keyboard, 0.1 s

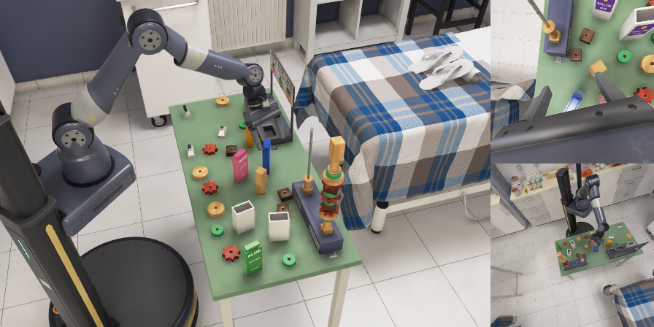R 42 997 1136, 27 90 -34, -80 1 -61, 80. Base. Camera 1934, -3 69 72, 100 4 0

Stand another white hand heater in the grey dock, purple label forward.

> d2 f2 s25 e3
